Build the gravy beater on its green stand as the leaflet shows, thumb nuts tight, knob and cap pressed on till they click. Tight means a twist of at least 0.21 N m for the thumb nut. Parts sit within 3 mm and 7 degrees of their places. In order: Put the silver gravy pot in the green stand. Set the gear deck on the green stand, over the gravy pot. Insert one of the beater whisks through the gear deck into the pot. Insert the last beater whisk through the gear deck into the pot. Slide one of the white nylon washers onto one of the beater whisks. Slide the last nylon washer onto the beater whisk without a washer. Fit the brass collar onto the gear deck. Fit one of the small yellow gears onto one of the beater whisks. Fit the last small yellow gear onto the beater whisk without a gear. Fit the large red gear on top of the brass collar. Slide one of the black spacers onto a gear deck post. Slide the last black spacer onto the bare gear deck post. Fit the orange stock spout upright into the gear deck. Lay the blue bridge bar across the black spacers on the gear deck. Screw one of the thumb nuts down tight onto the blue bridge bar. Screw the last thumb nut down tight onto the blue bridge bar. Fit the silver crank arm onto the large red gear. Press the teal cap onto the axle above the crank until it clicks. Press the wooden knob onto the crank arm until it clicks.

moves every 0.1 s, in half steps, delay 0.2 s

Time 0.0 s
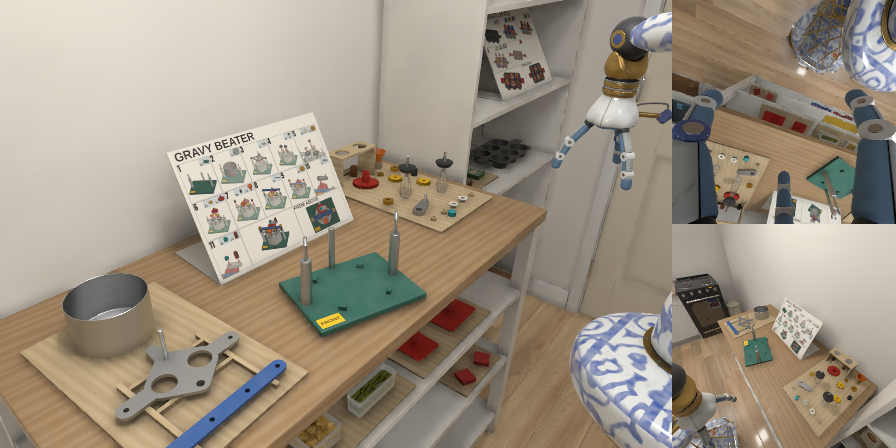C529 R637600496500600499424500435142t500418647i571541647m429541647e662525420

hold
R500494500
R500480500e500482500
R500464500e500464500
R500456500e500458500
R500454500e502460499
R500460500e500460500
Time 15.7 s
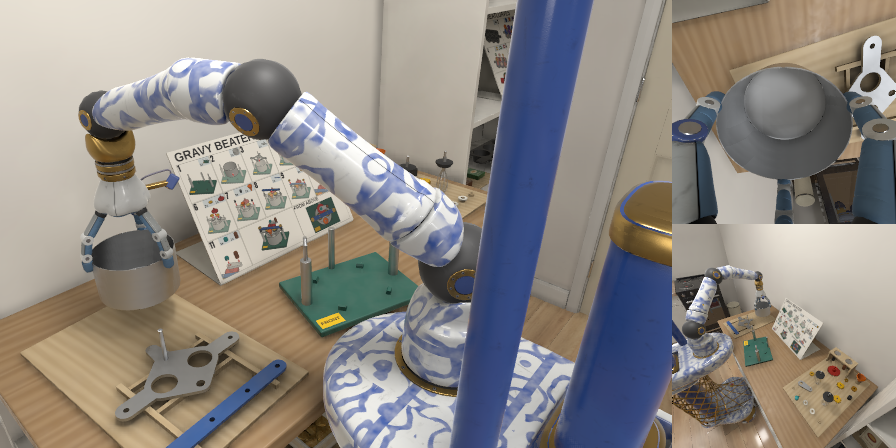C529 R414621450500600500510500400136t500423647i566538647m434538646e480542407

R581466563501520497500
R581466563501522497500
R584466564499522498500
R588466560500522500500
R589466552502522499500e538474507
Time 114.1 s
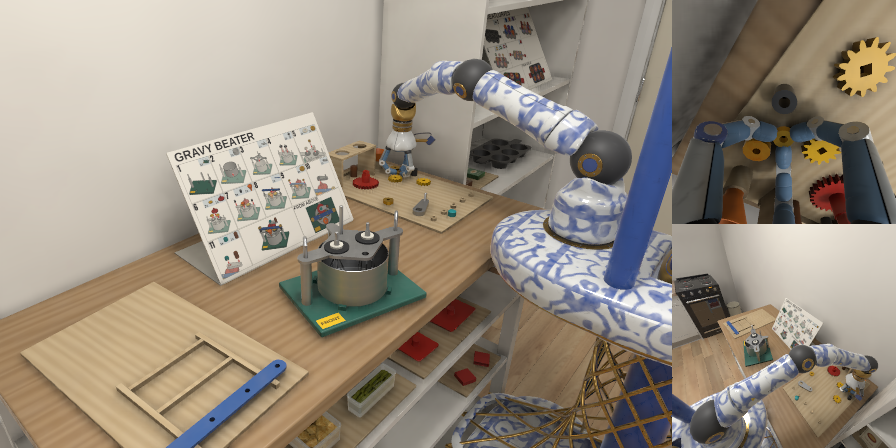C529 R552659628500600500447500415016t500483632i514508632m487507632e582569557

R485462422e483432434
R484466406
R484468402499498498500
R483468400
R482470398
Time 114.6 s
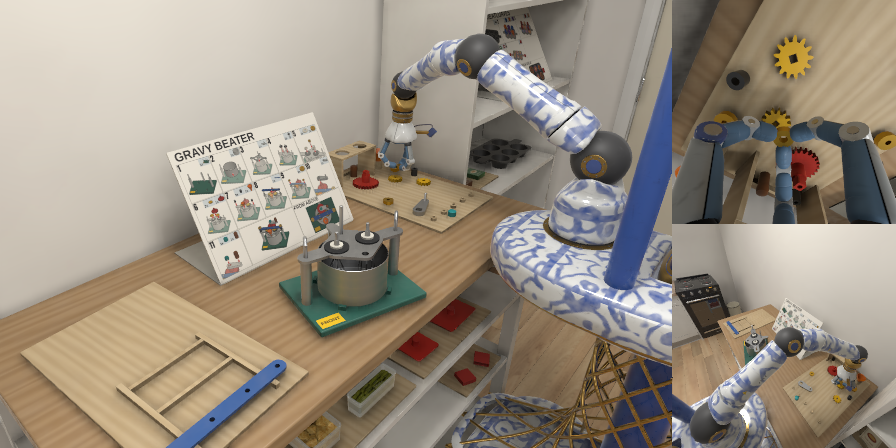C529 R549648612499600501447500415016t500483632i514508632m487507632e580552543

R483470400e504450427
R482470398e507454428
R482470398e514458433
R483470400e518462436
R481470401e522466439
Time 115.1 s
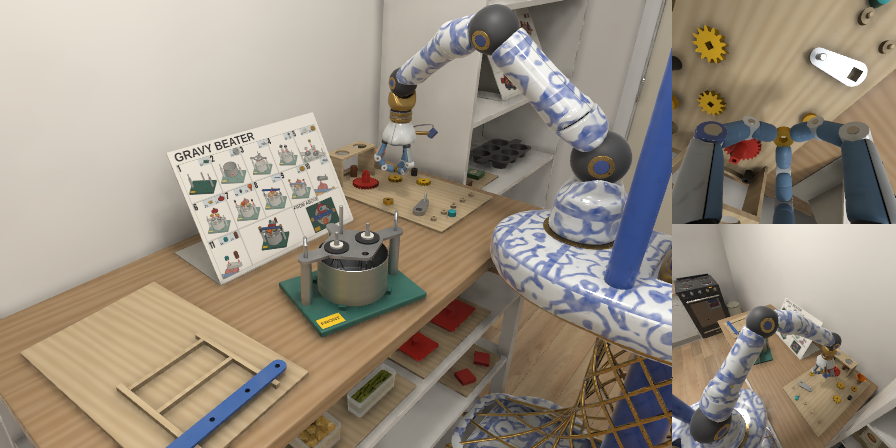C529 R544640584500600501448500415016t500483632i514508632m487507632e581536523

R479472400497498499500e522470443
R478470399e524474444
R477470401
R475470402
R471470402
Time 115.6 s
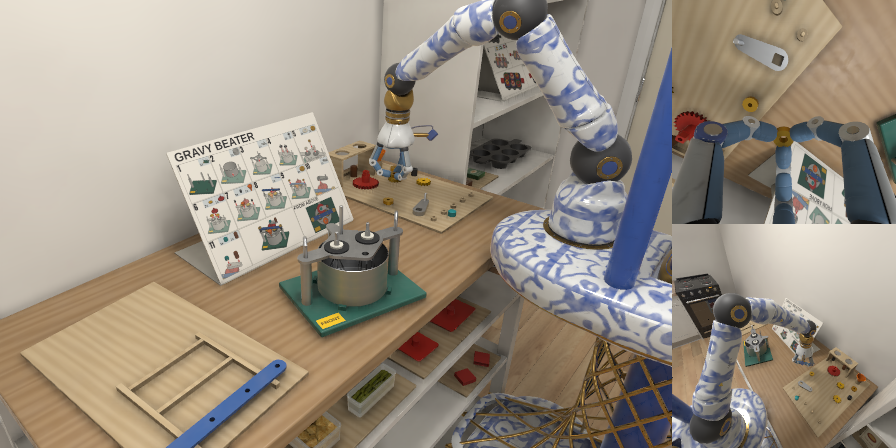C529 R539632556500600500449500414016t500483632i514508632m487507632e588527506

R471472402
R469472403500498500500
R464470408
R460470408e501502463
R458472409e495506464
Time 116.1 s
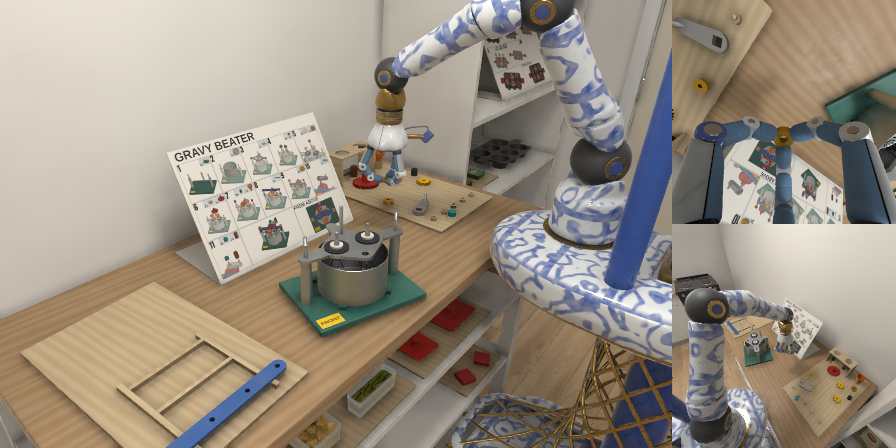C529 R531624529500600501449501414016t500483632i514508632m487507632e594522494

R454472409e488510468
R449472414e482514471
R446474416498498501500e476520472
R445474418e472524472
R446476420e469528471
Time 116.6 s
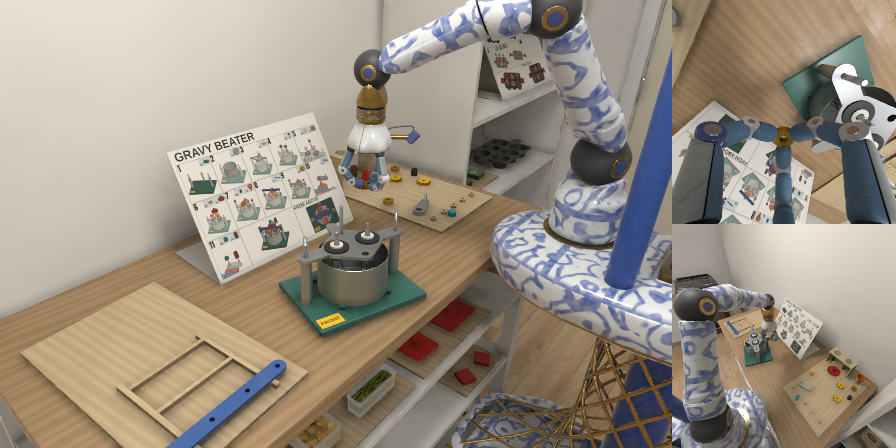C529 R518615504500600501449501414016t500483632i514508632m487507632e592524485

R452482428e468530474
R465494446
R479504468
R490504485498500501500
R497502495
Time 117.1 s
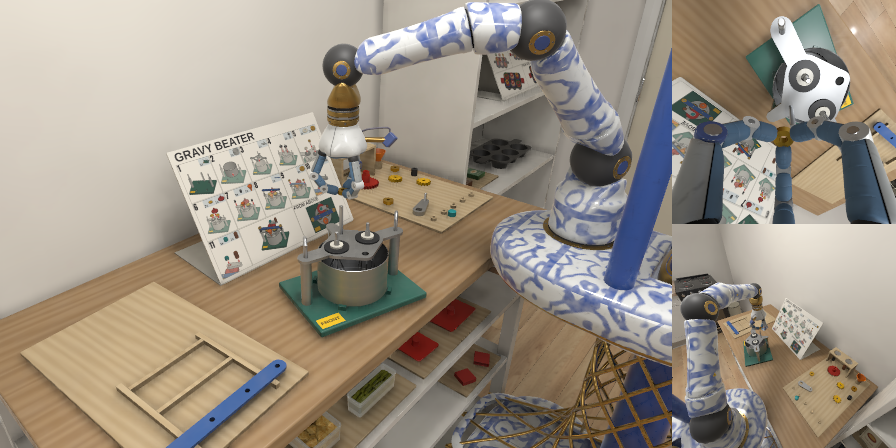C529 R504610484500600501450501413016t500483632i514508632m487507632e584532478

hold
hold
hold
hold
hold
Rt500506497i490493493m510496495
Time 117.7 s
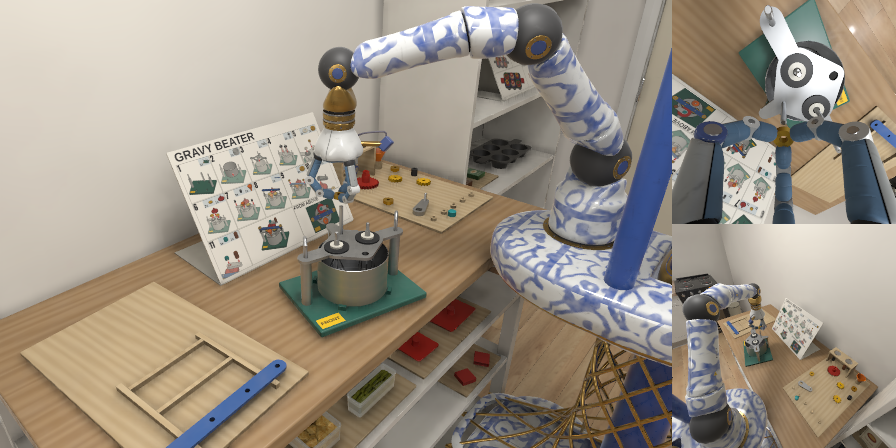C529 R503611482500600500450500413016t500483632i514508632m487507632e583533477

hold
hold
R503504501499500498500
R504510500
R504512500499500498500
R504512500
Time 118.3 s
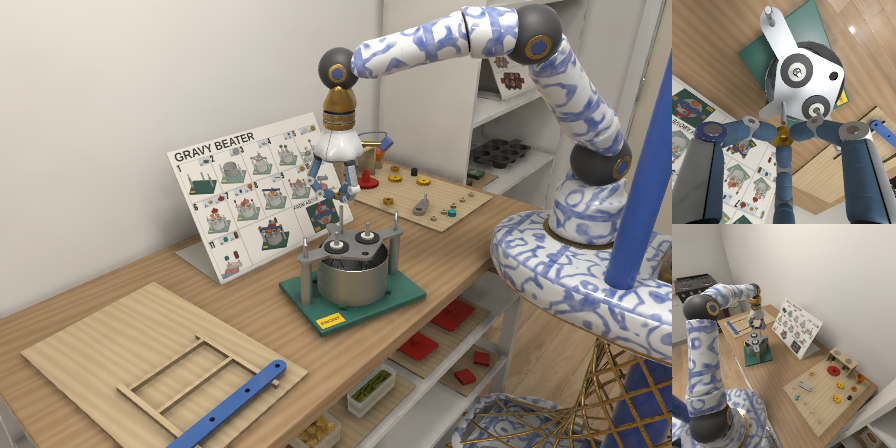C529 R503612482500600500450500413016t500483632i514507632m487507632e583533477

R503512501501500497500
R501508502
R500506500
R502506499
R502506499
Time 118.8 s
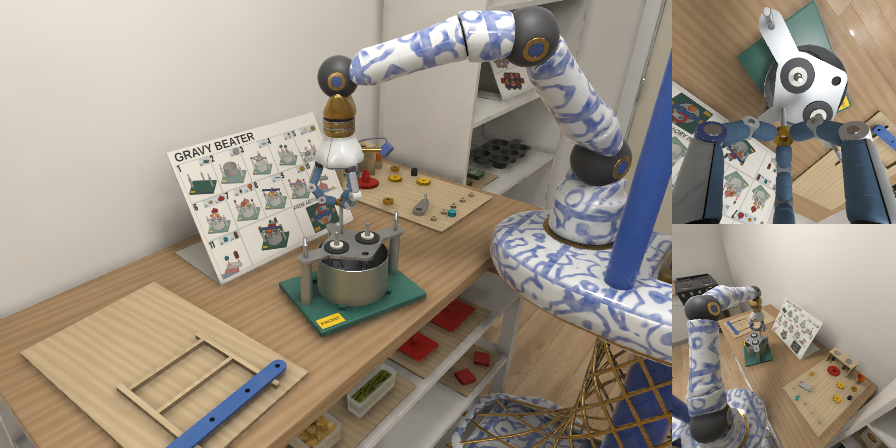C529 R504615482502600500450501413016t500483632i514507632m487507632e582534477

R500504500
R500504500
R501506502
hold
hold
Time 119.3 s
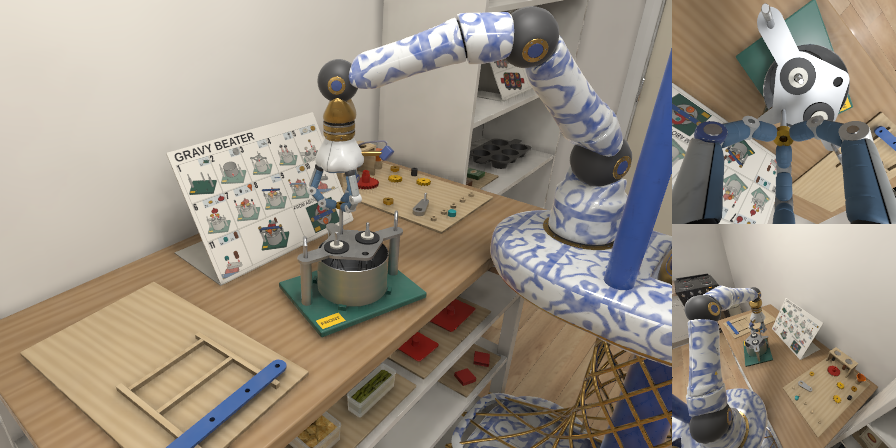C529 R504617482502600500450501413016t500483632i514507632m487507632e582534477

hold
R500522500
R500546500i489495492m508495494
R500556500
R500556500
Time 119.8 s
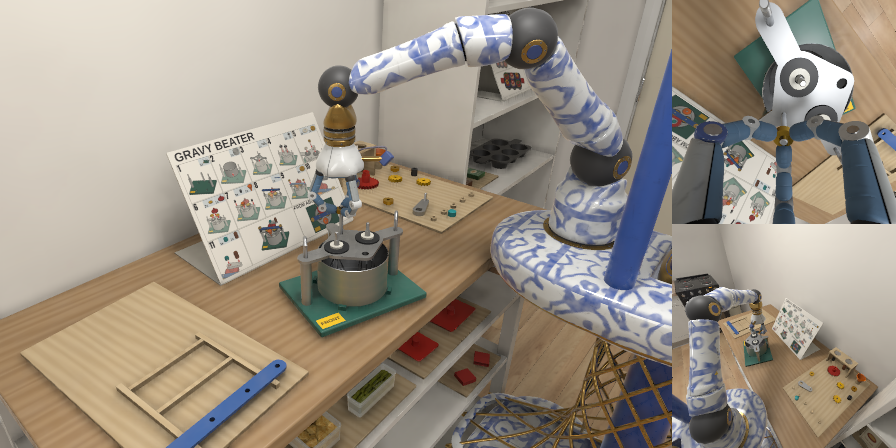C529 R504621482502600500450501413016t500483632i514507632m487507632e581535477

R500540500
R500524500
hold
hold
R500502500t500505498i492496495m507497496
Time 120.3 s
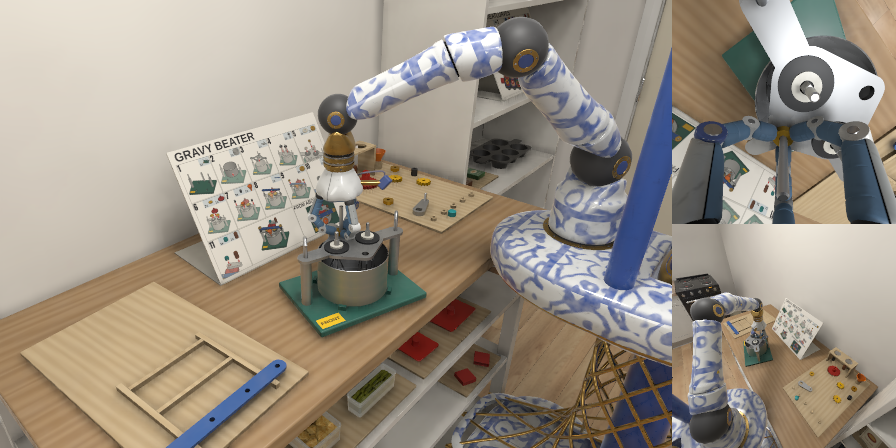C529 R504632482502600500450501413016t500483632i514507632m487507632e578538476

Rt500502499i497498498m502499499
Rt500499500i501500500m499500500
R500498500t500498500i501501500m499501500
R500482500t500498500i501501500m498501500
R501462502t500498500i502501500m498501500e511488499
R501450502t500495500i505503500m494504500e513486500
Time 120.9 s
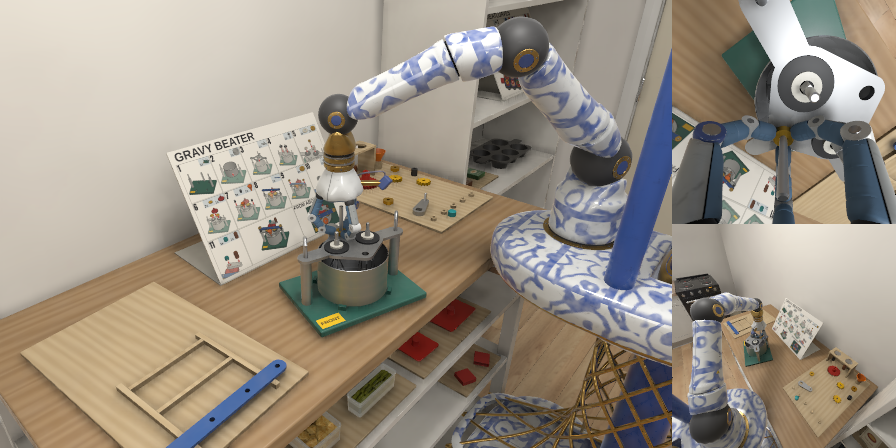C529 R504631482502600500450501413019t500481632i516508632m486507632e578538476

R502448499t500489500i509506500m490506500e513488502
R500448500t500488502i511507502m488508502e512488505
R502450504e512488505
R510460522500508500500i505503502
R521474543500516500500m498501501
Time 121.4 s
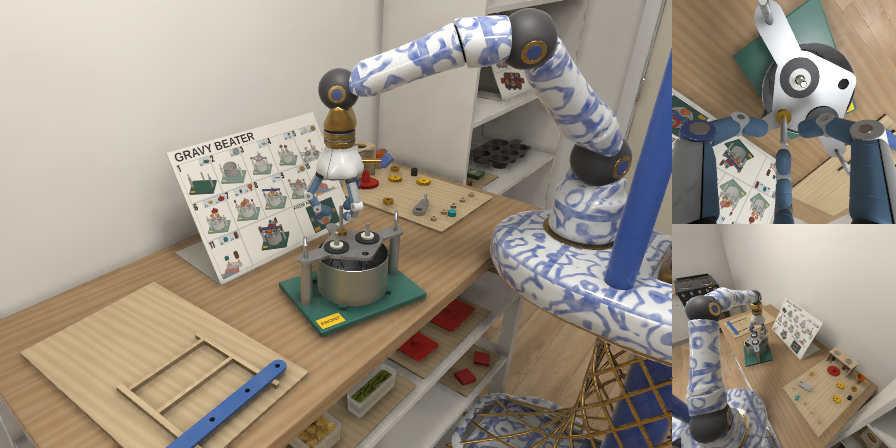C529 R504619482502600500450501413040t500470633i524514633m476513632e582534476

R534496568500526500500
R542514587500534500500
R544522592500536500500
R544524592502534499500e513486520
R546526591502534499500e509492518
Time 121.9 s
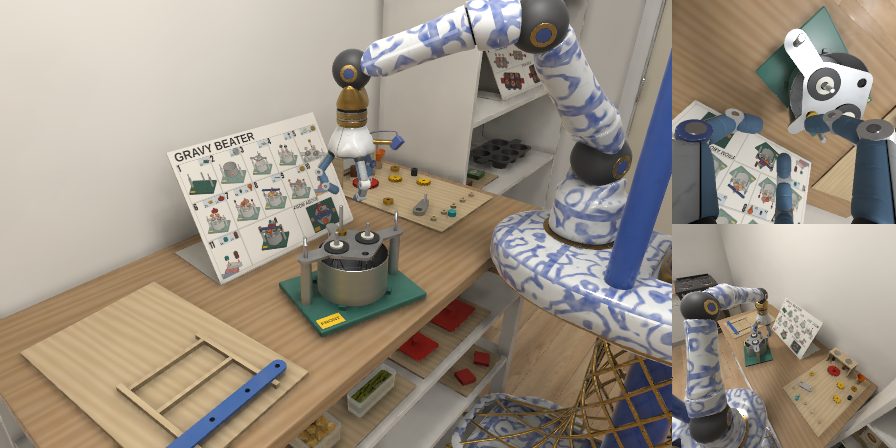C529 R511615496501600499434500424050t500467634i529516634m471516634e587528482

R545526594502536499500e505494522
R544526592502536499500e502496524
R544526592502536499500e497498524
R544526592500534500500e494502526
R544528592500534500500
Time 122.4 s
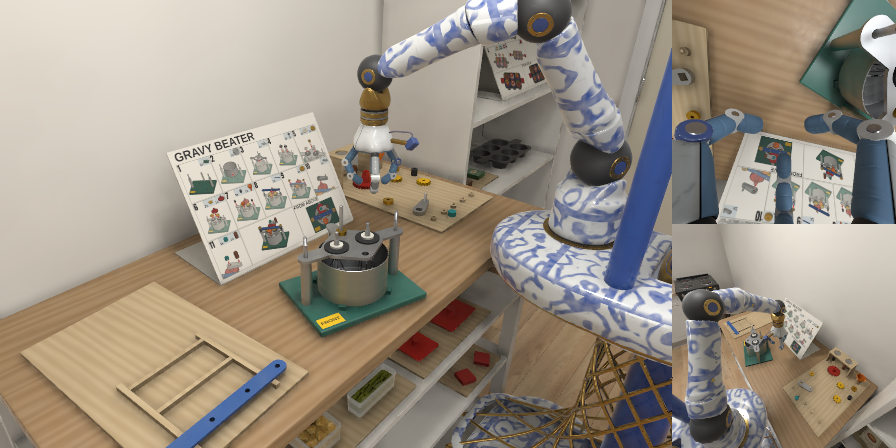C529 R524622522501600499413501451050t500467634i529516634m471516634e589526488

R544528592502536499500
R547528593502536499500
R546528591503534501500
R544528592503534501500e477518537
R544528590502534499500e473522539
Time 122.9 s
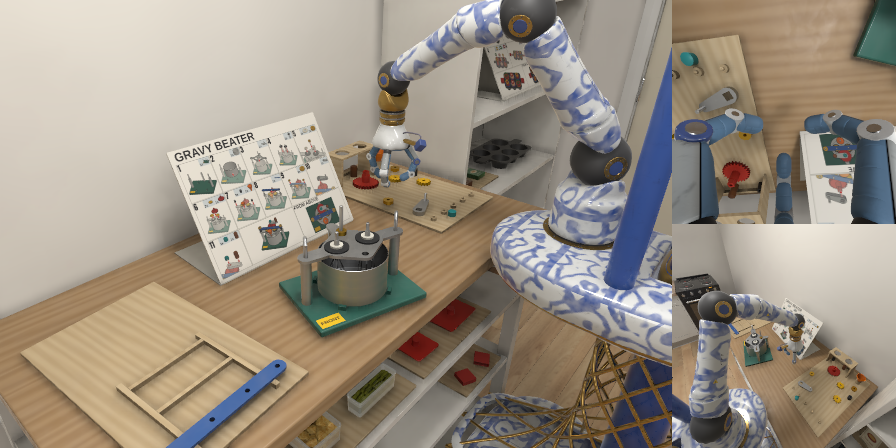C529 R537630547501600499401501483050t500467634i529516634m471516634e586527497

R543530590502534499500e477524546
R543528590501534502500e479526550
R544528592501536502500
R544530592503536501500
R546530591503534501500
